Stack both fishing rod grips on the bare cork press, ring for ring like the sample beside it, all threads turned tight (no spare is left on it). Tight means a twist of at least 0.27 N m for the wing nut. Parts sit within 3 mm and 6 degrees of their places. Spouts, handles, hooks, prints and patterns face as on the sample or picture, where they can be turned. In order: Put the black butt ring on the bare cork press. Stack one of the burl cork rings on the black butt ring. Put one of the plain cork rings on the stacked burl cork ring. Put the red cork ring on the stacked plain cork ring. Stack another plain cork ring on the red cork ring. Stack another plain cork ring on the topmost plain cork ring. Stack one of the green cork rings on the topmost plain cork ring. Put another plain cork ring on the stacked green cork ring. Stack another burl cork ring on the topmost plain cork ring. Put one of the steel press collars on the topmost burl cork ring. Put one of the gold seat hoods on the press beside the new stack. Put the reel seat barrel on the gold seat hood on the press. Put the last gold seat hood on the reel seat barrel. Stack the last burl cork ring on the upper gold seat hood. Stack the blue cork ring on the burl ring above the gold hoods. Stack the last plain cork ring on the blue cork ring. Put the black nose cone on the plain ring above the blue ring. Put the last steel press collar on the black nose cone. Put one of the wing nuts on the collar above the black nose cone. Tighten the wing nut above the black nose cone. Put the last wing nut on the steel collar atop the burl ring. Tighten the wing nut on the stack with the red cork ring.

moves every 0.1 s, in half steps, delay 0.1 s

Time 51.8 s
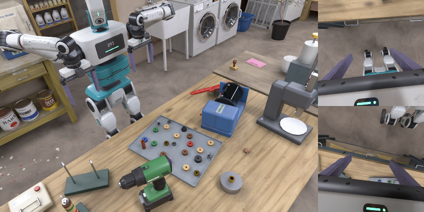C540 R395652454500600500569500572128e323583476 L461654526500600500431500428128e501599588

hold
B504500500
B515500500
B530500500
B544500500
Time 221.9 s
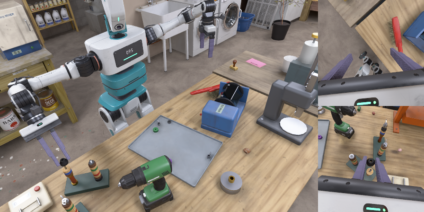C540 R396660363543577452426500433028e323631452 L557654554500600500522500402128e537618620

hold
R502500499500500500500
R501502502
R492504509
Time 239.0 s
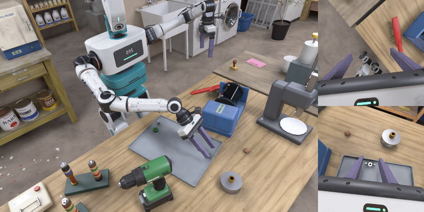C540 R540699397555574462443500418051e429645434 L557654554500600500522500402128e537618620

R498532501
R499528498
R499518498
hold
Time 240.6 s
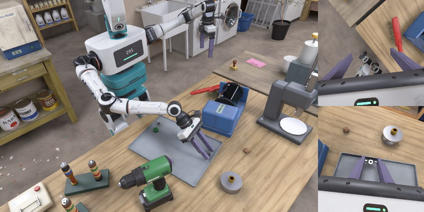C540 R539699397555574461443500418039e427645433 L557654554500600500522500402128e537618620

R425448482503508501500
R404458476503510501500
R395468475503512501500
R393472476503512501500
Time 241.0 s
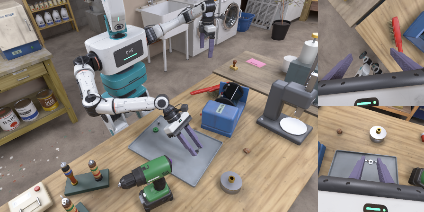C540 R522690392552575459437501422039e415642426 L557654554500600500522500402128e537618620

R393472476501512502500
R393472474501512504500
R393472474501512504500e413480490
R395472473503512501500e410476495
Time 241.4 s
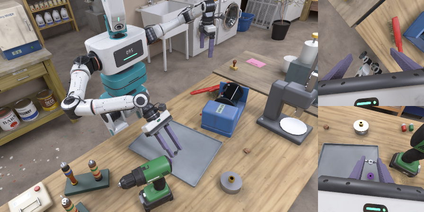C540 R496682386547576454430500429039e390638420 L557654554500600500522500402128e537618620

R393472474503512501500e410480502
R393474476501512502500
R395472475501514502500
R395472473501514502500
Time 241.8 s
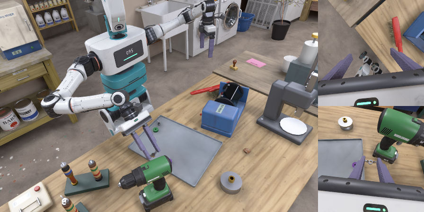C540 R473676380542576450423500436039e371635421 L557654554500600500522500402128e537618620

R395472475501512502500
R393472476500512500500
R395470475500512500500
R395472475500512500500
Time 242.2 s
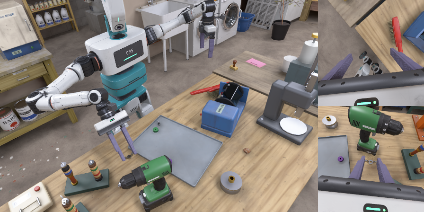C540 R449670374537576447418500443039e353633427 L557654554500600500522500402128e537618620

R395472475500512500500
R395472475500512500500
R395470475498512501500
R395472475498512501500
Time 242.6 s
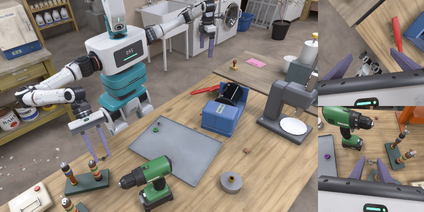C540 R426663368533576443413500451039e338632436 L557654554500600500522500402128e537618620

R395474475498514501500
R393480476500514500500
R395488475500512500500
R413500478498510501500
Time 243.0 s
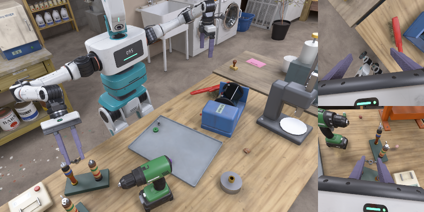C540 R403659362527575440409500459039e327631446 L557654554500600500522500402128e537618620

R434508486498508501500
R466506492
R489502497500502500500
hold
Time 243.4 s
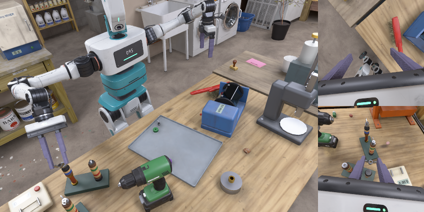C540 R394660360525575438407500463039e324630451 L557654554500600500522500402128e537618620

hold
R496502514
R492506528e484506522
R490508533e481508525
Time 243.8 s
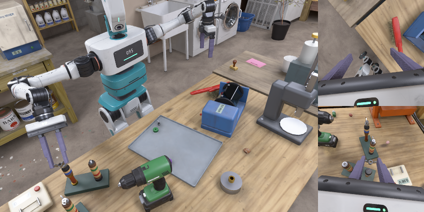C540 R393660362525575438407500463039e323630451 L557654554500600500522500402128e537618620

R490506528
R495508516
R497512505
R500512500
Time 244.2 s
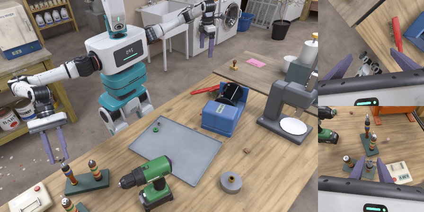C540 R391662367525574438407500463039e320631456 L557654554500600500521500402128e537618620

R500512500
hold
R500502500
hold
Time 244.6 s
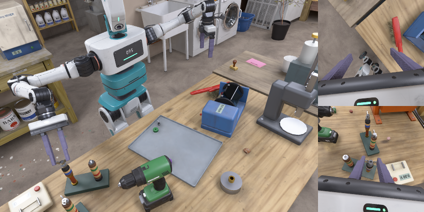C540 R391664367525575438407500463039e319631457 L557654554500600500522500402128e537618620

hold
R500504500
R500508500500502500500
R499508498500514500500
R499504498500528500500
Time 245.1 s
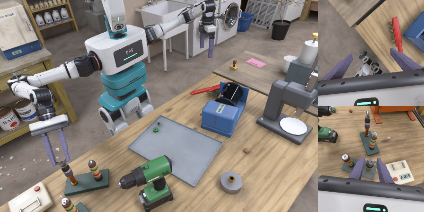C540 R391665367522574437406500467039e320631456 L557654554500600500522500402128e537618620

R499504498500534500500
R499504498500534500500
R499502498500532500500
R499502498500532500500
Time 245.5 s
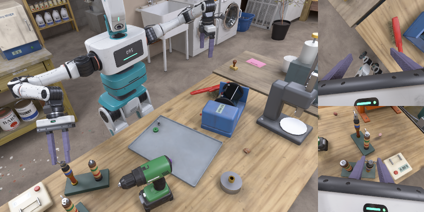C540 R391665367507574433401500489039e323630451 L557654554500600500522500402128e537618620

R499502498500534500500
R499502498500532500514
R499502498500520500500
R501502497
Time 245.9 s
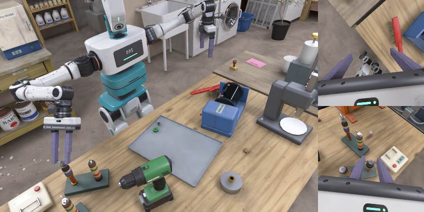C540 R391665367490574434401500514049e330631443 L557654554500600500522500402128e537618620

hold
hold
hold
R500500500502498499500
R500502500509492503500
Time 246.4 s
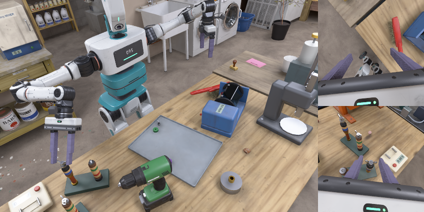C540 R391665367491575434401500513053e331631443 L557654554500600500522500402128e537618620

R499500503518484511500
R501500502526476515500
R501500502531470517500
R501500502533466517500
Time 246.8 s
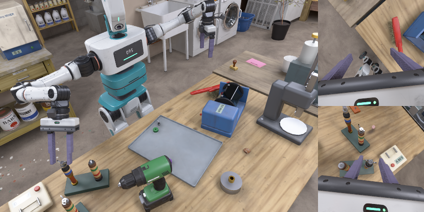C540 R391665367493585447401488495053e334631439 L557654554500600500522500402128e537618620

R501502502534464514500
R501502502533462510500
R499502503533462510500
R499500503532462509500
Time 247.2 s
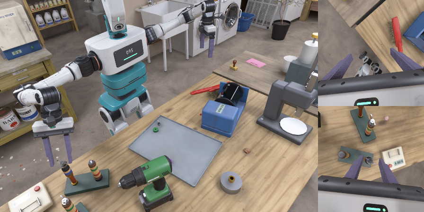C540 R391666367496594466407484468053e339631435 L557654554500600500522500402128e537618620

R501500502531460505500
R501502502530460503500
R499500503528460502500
R499500503523466501500
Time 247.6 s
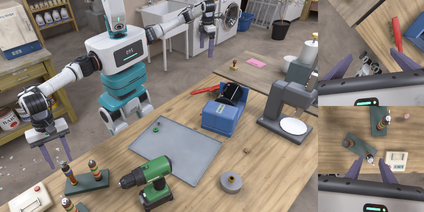C540 R391666368500600492424494435053e350630428 L557654554500600500522500402128e537618620

R498500501517476501500e529488486
R500500500508488499500
R500500500502496499500
hold
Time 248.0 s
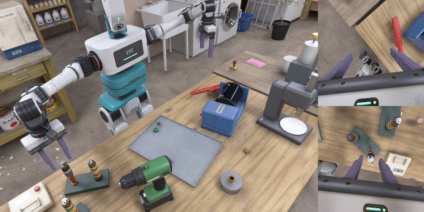C540 R391666368500600500432500427053e354628426 L557654554500600500522500402128e537618620

hold
R506502481500498500491
R510502461500496500500
R507502458500496500500
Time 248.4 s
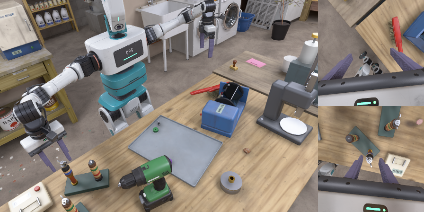C540 R392666364501600501433501425053e358627425 L557654554500600500522500402128e537618620

R498502463498496501500
R482500470498494501500
R472500478498494501500
R464500493498494501500
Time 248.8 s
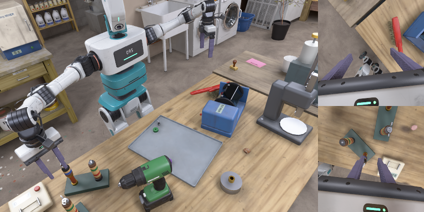C540 R389666358500600501436501423044e364626423 L557654554500600500522500402128e537618620

R460500507498494501500
R463500521500494500500
R469500529500496500500
R482500535500496500500
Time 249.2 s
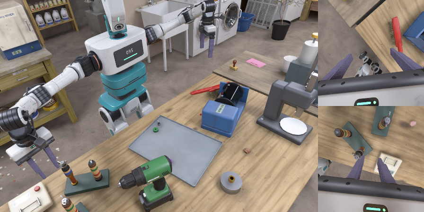C540 R382666360500600500439500420044e358627425 L557654554500600500522500402128e537618620

R495500537500494500500
R510500532502494499500
R523500526502494499500
R534500514500494500500
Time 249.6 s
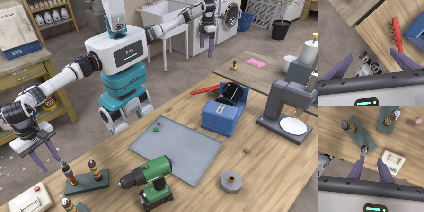C540 R383666368500600500443500418044e349629429 L557654554500600500522500402128e537618620

R542500501500494500500
R544500486502494499500
R538500475502494499500
R529500467500496500500
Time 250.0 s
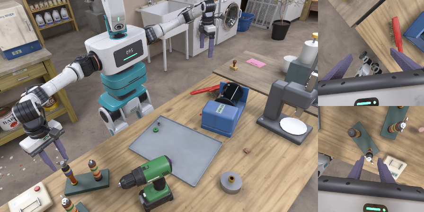C540 R390666367500600500446500416044e354628426 L557654554500600500522500402128e537618620

R515500463500496500500
R499500465500494500500
R486502469498494501500
R474502477498494501500
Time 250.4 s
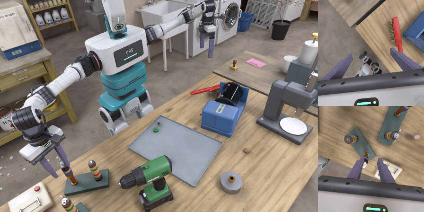C540 R392666359500600501450501413044e365626423 L557654554500600500522500402128e537618620

R465500488498494501500
R461500502498496501500
R460500513500496500500
R466500524500494500500
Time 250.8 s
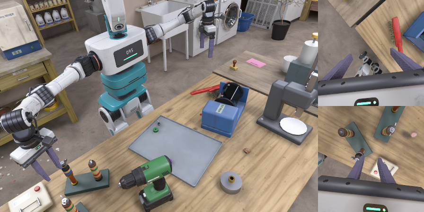C540 R384666358500600500454500411044e360626424 L557654554500600500522500402128e537618620

R477500533500494500500
R493500536500494500500
R507500534500494500500
R519500527502494499500
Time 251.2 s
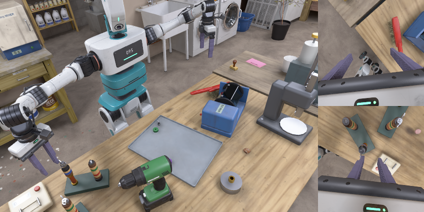C540 R382666365500600499458499409044e351629428 L557654554500600500522500402128e537618620

R533500519502494499500
R542500505
R544500494502496499500
R542500480502494499500
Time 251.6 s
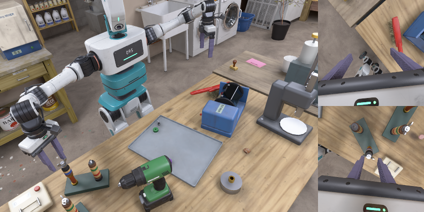C540 R390667367500600500461500408044e354629426 L557654554500600500522500402128e537618620

R534500470500494500500
R519500467498494501500
R505500465497494499500
R490502468500494500500
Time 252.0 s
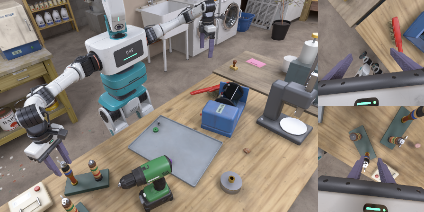C540 R395666361500600500465500406044e362627423 L557654554500600500522500402128e537618620

R477502474500494500500
R465500484498496501500
R459500496498496501500
R459500509500494500500
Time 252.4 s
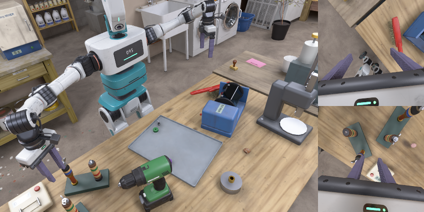C540 R388667357500600500469500405044e364626423 L557654554500600500522500402128e537618620

R463500521500494500500
R474500529500494500500
R488500535500494500500
R503500535500494500500
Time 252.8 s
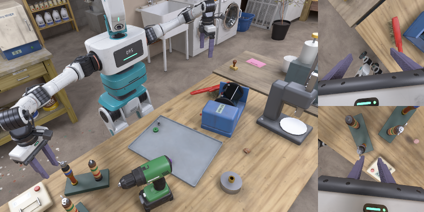C540 R382667362500600500474500403044e354628426 L557654554500600500522500402128e537618620

R514500529
R512500517502498499500
R506500506
hold
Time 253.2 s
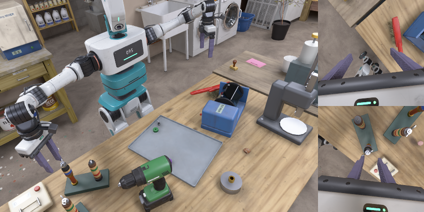C540 R384667366500600500476500403044e352629427 L557654554500600500522500402128e537618620

hold
R520500502500498500500
R537500505500494500500
R545500496500494500500
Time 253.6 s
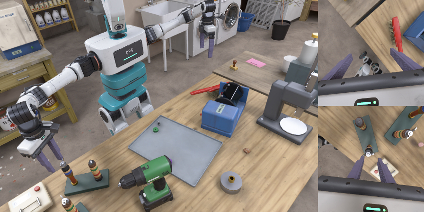C540 R388667367500600500478500403044e353629427 L557654554500600500522500402128e537618620

R542498488500496500500
R527484491
R506472498e511482496
R487476511e487486506
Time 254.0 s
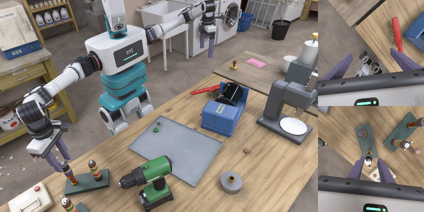C540 R394664366500600500480500402044e359626425 L557654554500600500522500402128e537618620

R476488518e471494514
R483496514500498500500
hold
hold
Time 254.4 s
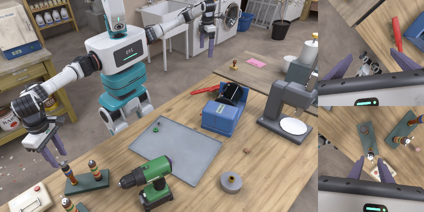C540 R391662368500600500480500402044e355626426 L557654554500600500522500402128e537618620

R500502500
R498502501
R498508501500488500500
R500514500500476500500
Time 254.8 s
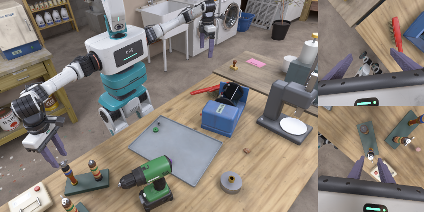C540 R390662368500600500482500402044e355626426 L557654554500600500522500402128e537618620

R500516500500472500500
R501516502500472500500
R503518501500472500500
R500516500500474500500
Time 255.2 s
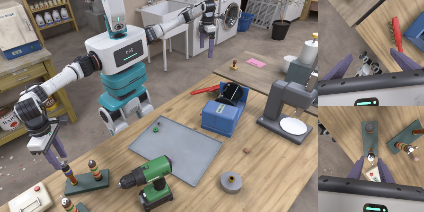C540 R391666368500600500506500400044e353627427 L557654554500600500522500402128e537618620

R500510500500484500500
hold
R500500500
R500500500500500500465
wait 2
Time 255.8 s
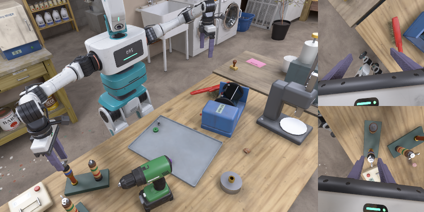C540 R391668368500600500513500401044e353628427 L557654554500600500522500402128e537618620

hold
hold
hold
R500500500500508500500
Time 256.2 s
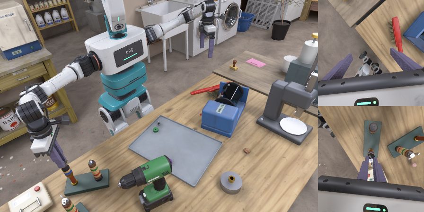C540 R391668368500600500513500401014e353628427 L557654554500600500522500402128e537618620

R500500500500544500500
R500500500500582500500
R500500500500600500500
R500500500500604500500
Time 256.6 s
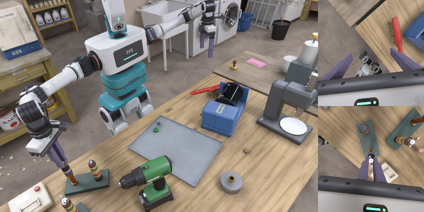C540 R391668368500600500461500408014e353628427 L557654554500600500522500402128e537618620

R500500500500604500500
R500500500500604500500
R500500500500604500500
R500500500500604500500e497494503
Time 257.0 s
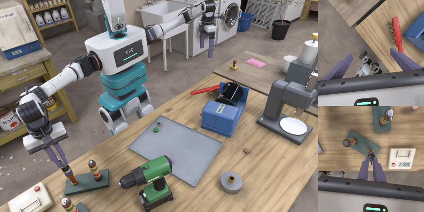C540 R391668369500600500407500463014e353629427 L557654554500600500522500402128e537618620

R500500500500604500500
R500500500500604500500
R498500501500604500500
R498500501500602500500
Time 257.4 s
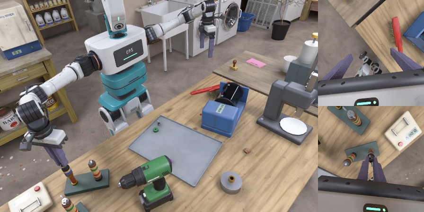C540 R391668369500600500405500531014e353628427 L557654554500600500522500402128e537618620

R498500501500604500500
R497500499500598500500
R498500501500560500500
R498500501500522500500
